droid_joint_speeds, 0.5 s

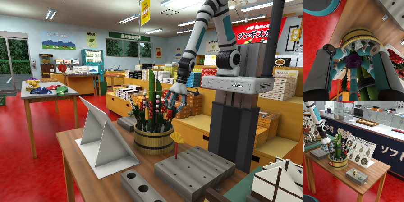R joints 7 18 140 -27 11 40, 446 -70 949, 21 -11 -97, 91 -34 24, 40, tips 0 -29 145, 28 -9 145, 17 22 145, -16 22 145, -27 -9 145. Torso joints 761. Base. Camera 1084 579 1190, -58 -78 -22, -80 59 2

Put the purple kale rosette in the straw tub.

[0.01, 0.08, -0.02, -0.16, -0.05, 0.15, 0.84, 0.000, 0.000, 0.000, 0.000, 0.000, 0.000, 0.000, 0.000, 0.000, 0.000, 0.000, 0.000, 0.000, 0.000, 0.000, 0.000, 0.000, 0.000, 0.000]
